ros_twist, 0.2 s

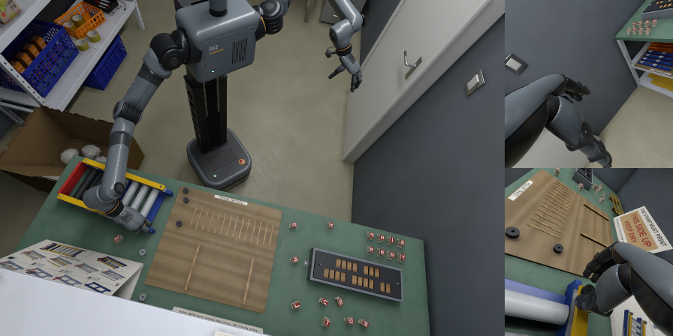R 462 -597 107, -1 0 -100, 91 42 -1, 33, tips 18 22 124, 26 71 125, 6 72 124, -13 40 67. L 397 445 324, 0 0 -100, -90 -43 0, 96, tips 17 13 122, 29 -106 123, 6 -107 125, -18 -107 121. Base. Camera 856 -434 1178, -32 30 -90, 54 84 9

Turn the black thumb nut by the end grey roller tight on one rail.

right_twist: {linear: {x: -0.009, y: -0.020, z: -0.002}, angular: {x: 0.00, y: 0.00, z: 0.00}}
right_gripper: {position: 0.032}
right_thumb: {thumb_x: -0.008, thumb_y: -0.005, thumb_z: 0.000}
right_index: {index_x: 0.000, index_y: 0.000, index_z: 0.000}
right_middle: {middle_x: 0.000, middle_y: 0.000, middle_z: 0.000}
right_ring: {ring_x: 0.000, ring_y: 0.000, ring_z: 0.000}
left_twist: {linear: {x: 0.000, y: 0.000, z: 0.000}, angular: {x: 0.00, y: 0.00, z: 0.00}}
left_gripper: {position: 0.096}
left_thumb: {thumb_x: 0.000, thumb_y: 0.000, thumb_z: 0.000}
left_index: {index_x: 0.000, index_y: 0.000, index_z: 0.000}
left_middle: {middle_x: 0.000, middle_y: 0.000, middle_z: 0.000}
left_ring: {ring_x: 0.000, ring_y: 0.000, ring_z: 0.000}
cmd_vel: {linear: {x: 0.001, y: 0.000}, angular: {z: 0.01}}
